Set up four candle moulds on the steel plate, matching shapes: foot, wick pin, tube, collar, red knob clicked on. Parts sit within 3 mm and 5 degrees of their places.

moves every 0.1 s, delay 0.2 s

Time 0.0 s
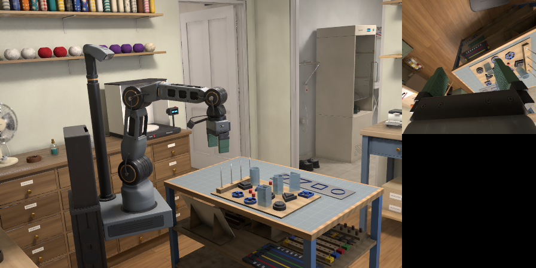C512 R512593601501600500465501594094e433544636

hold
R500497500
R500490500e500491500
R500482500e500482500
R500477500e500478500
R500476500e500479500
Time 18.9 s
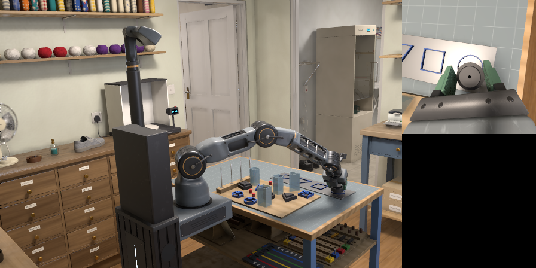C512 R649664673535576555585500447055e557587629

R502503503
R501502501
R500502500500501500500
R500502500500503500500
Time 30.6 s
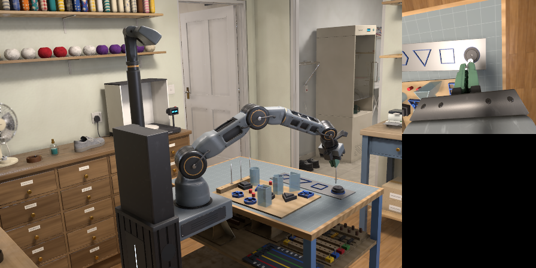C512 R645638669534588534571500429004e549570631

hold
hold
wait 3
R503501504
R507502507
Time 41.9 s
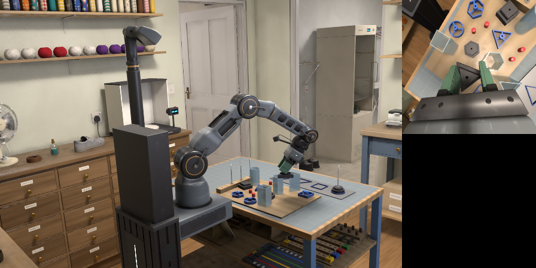C512 R584638665444582506512501599040e540559635

R521497530500531500500
R521498530500532500500
R521499529500531500500
R522501529500532499500
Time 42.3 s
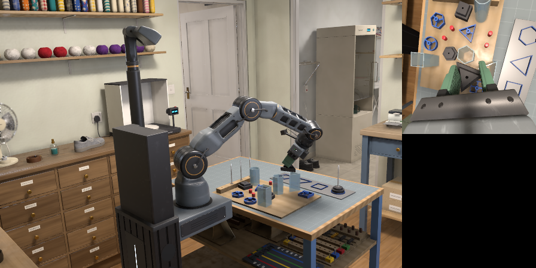C512 R593635678452582531555501584040e542562636

R522504529500532499500
R522505528500532499500
R522507527500531500500
R522510527500531500500
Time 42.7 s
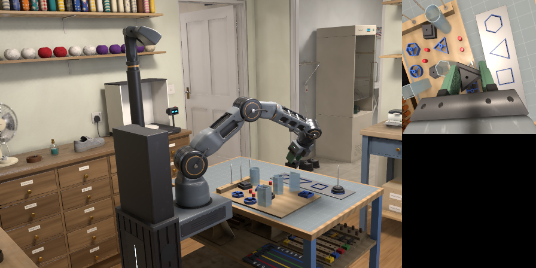C512 R602635690471582549586500550040e542563637

R522514527500532499500
R522521526500532499500
R521528524500531499500
R519537521500526499500
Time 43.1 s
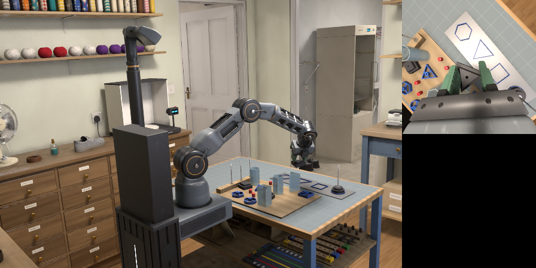C512 R611638702496582557600501507040e542564641

R515543516500520499500
R508540509500513499500
R503531503
R501517501
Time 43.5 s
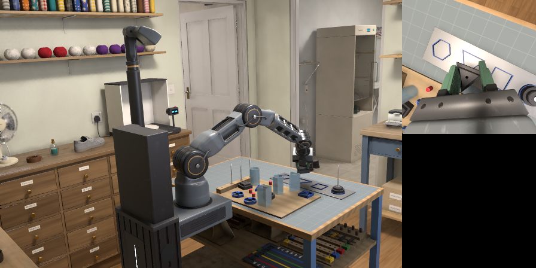C512 R619652711517582555595501470040e544572647

R500508500
hold
hold
R500500500500501500500
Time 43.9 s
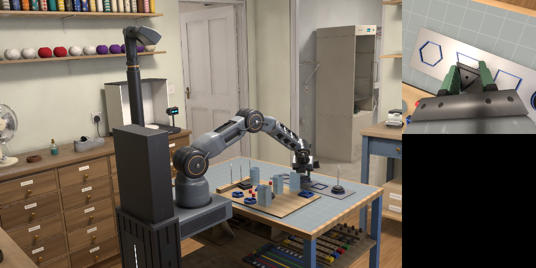C512 R620661712521581554594500465040e546577649

hold
hold
hold
hold
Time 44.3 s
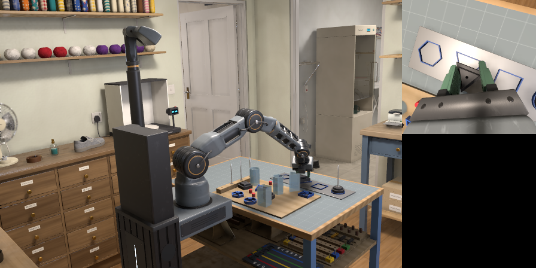C512 R620661712521581554593500464040e546577649

hold
R503501507
R505502513
R504504513
R503504509
R502504504
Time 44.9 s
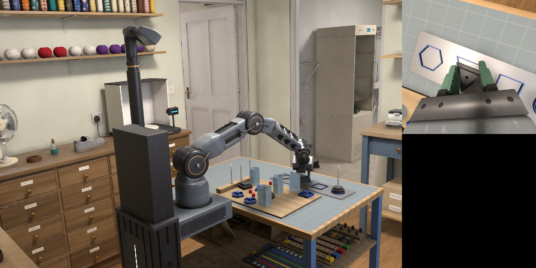C512 R621662715521582554593500464040e546579650

hold
R500502500
R500503500
R500505500
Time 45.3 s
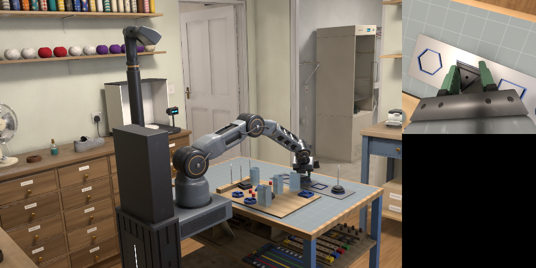C512 R622663717521581554593500464040e547582652

R500504500
hold
hold
R500501500500500500510
R500501500500500500509
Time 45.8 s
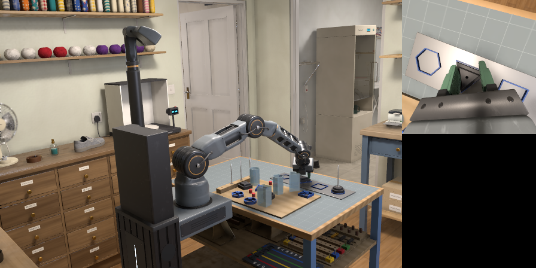C512 R622665717521581554593500464040e547583652

hold
hold
hold
hold
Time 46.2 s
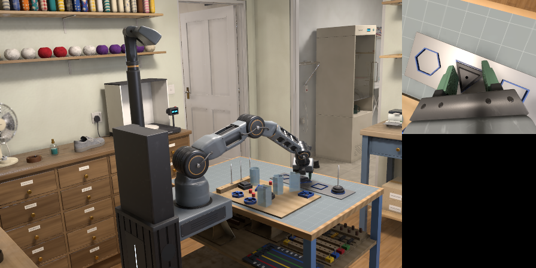C512 R622665717521582554593500464049e547583652

hold
R500500500
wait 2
R499491500
R496481500500499500509
R484475499500497500500
R470476498501495500500
R460477499501494500500
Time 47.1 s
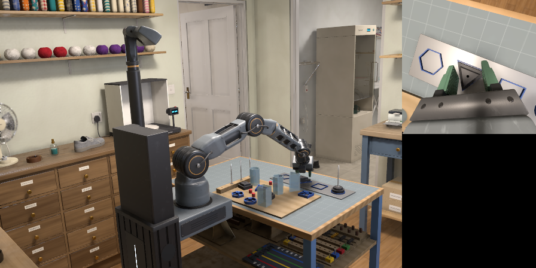C512 R621661717521581554593500464049e546580652

R453480498501492499500
R450483498502491499500
R449485498502491500500
R449486498502490500500
